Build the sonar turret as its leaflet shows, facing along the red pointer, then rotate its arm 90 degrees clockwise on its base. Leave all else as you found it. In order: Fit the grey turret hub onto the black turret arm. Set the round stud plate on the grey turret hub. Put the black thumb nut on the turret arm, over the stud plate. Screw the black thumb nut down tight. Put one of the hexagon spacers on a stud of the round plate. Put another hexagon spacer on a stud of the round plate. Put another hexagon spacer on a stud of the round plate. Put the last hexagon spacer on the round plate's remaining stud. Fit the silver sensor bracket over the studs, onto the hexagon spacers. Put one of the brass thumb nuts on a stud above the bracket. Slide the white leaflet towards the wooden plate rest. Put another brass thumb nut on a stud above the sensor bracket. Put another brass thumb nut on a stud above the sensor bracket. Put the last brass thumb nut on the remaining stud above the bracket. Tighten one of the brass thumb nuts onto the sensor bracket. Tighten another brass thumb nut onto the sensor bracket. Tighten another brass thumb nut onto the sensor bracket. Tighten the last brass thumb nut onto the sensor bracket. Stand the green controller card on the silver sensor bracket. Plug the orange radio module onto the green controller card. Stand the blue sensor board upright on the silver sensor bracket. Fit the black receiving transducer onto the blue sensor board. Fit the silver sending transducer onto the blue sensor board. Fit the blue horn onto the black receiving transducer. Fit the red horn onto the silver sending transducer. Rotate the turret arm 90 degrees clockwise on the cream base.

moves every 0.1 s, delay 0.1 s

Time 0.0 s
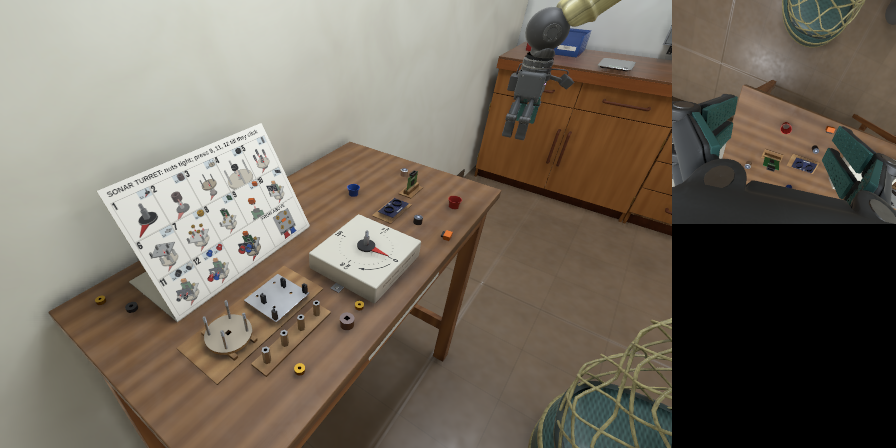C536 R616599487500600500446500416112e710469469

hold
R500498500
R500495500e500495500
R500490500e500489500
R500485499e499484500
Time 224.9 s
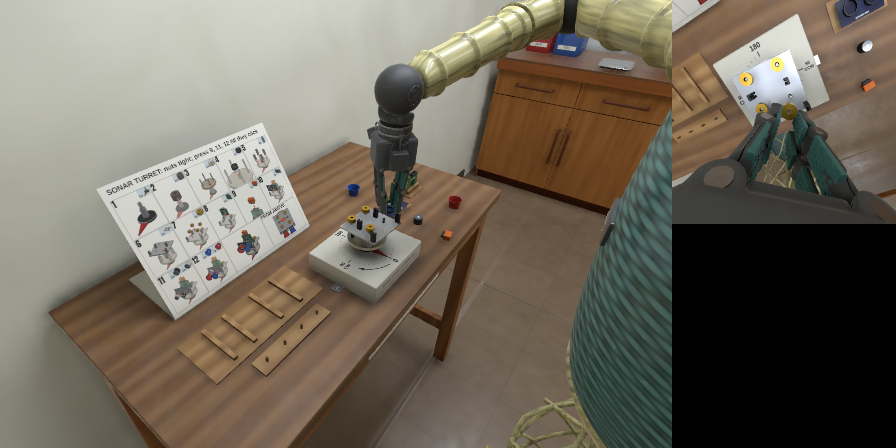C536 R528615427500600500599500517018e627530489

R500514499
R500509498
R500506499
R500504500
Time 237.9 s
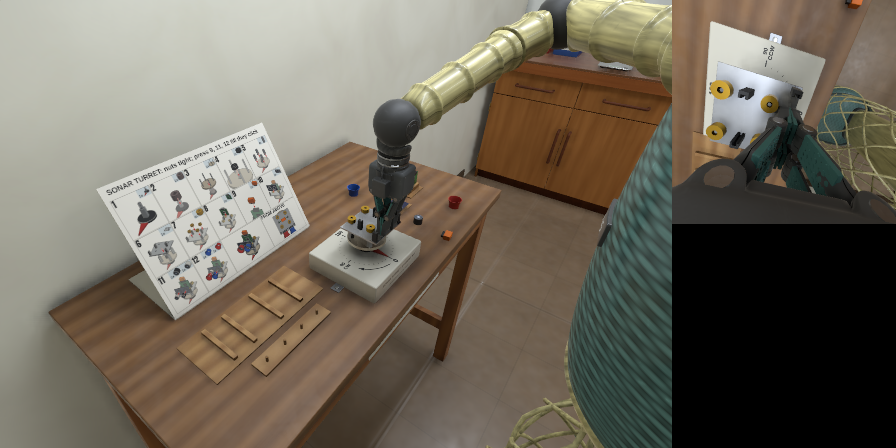C536 R527627425500600500578500438000e623537489

hold
hold
hold
hold
R500500499500498500500
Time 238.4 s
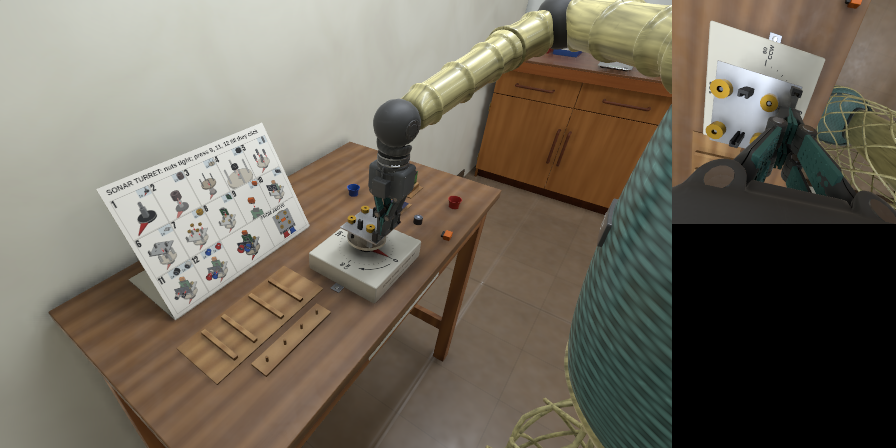C536 R527627424500600500578500438000e623536489

R501500499500496500500
R501500500500496500500
R502500501500496500500
R506500505
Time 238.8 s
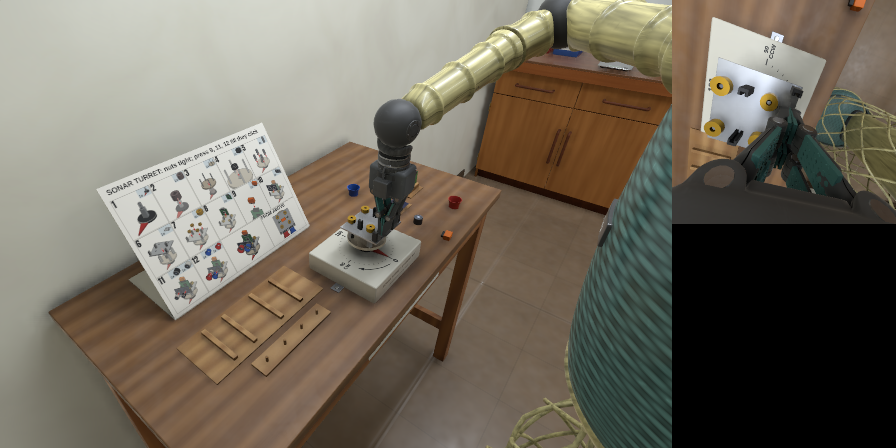C536 R528627424500600500581500442000e624536489

R508500509
R502500510
R494499506
R487499494
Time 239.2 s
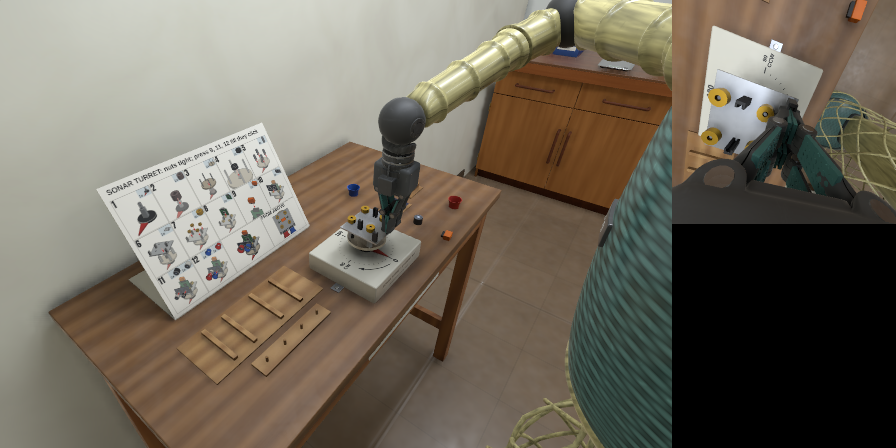C536 R530627428500600500582500443000e627536489

R486499486
R498499494501500501500
R512499507
R511500511
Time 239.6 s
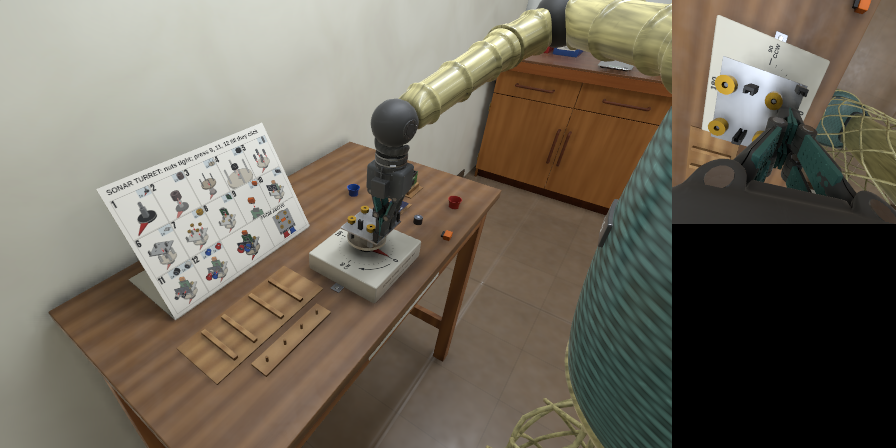C536 R527627425500600500582500443000e623536489

R498500507e503504500
R487500494
R486501484
R498500493
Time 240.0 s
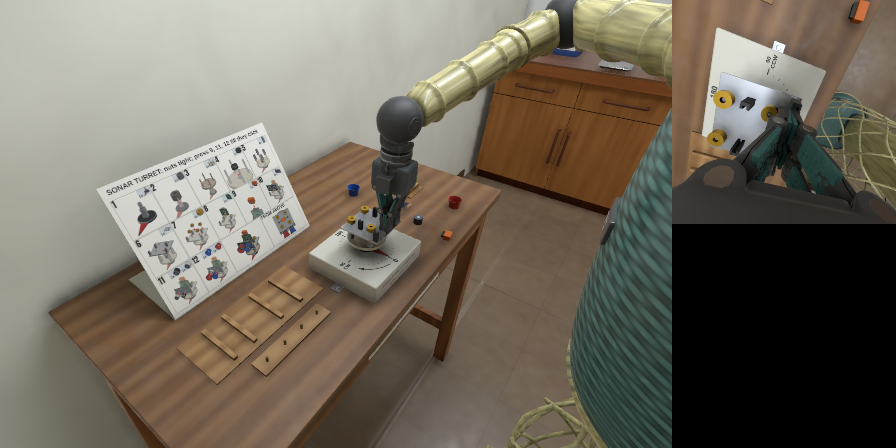C536 R528627426500600500582500442000e623536489

R512500507
R511500512
R499500508
R487500494
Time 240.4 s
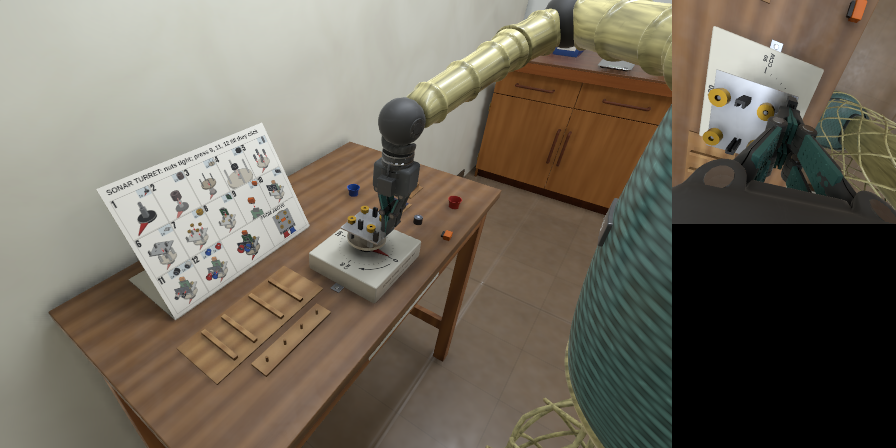C536 R530627428500600500582500443000e627536489

R486500484
R497500492
R511500506
R511500512
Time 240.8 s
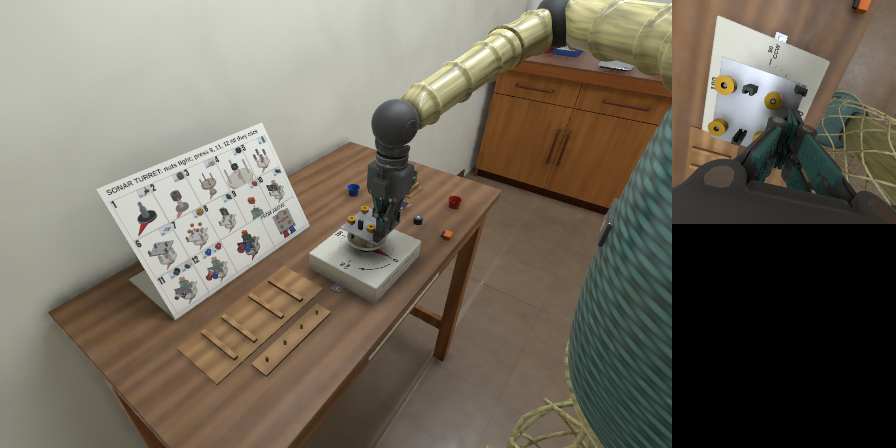C536 R527627425500600500582500442000e623536489

R499499508
R486499494
R485500483e480505499
R497500492
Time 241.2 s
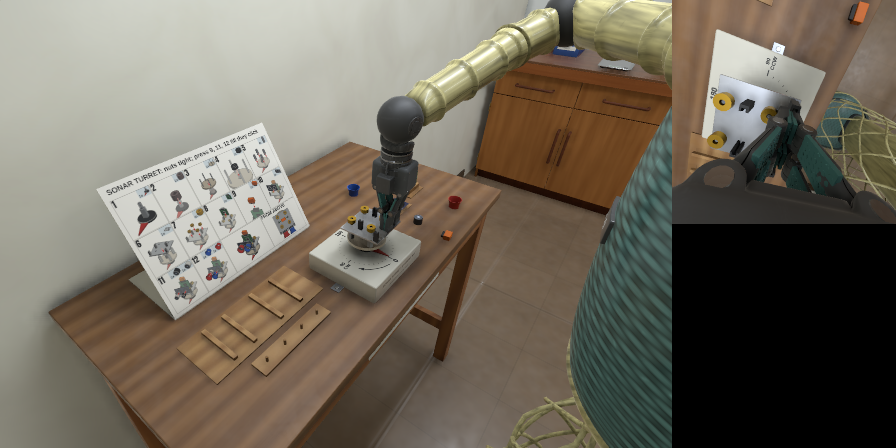C536 R529627427500600500582500442000e625535489

R512500506
R511500512
R499500508
R487500495
